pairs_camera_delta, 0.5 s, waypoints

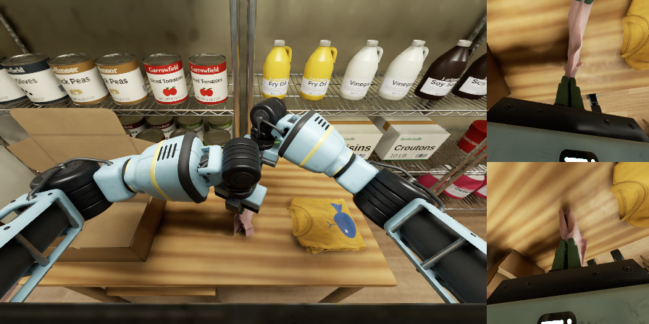R 35 41 592, -13 76 64, 91 34 -23, 3. L -10 126 509, -3 60 80, 91 35 -23, 2. Base. Head 0 44. Camera 1429, 0 -72 -69

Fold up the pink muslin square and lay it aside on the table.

R: position x=+22 y=-24 z=+8 rotation rx=+1.4 ry=+6.3 rz=+11.0 grip=-3 | L: position x=-4 y=-33 z=+19 rotation rx=+1.3 ry=+6.4 rz=+10.5 grip=+2
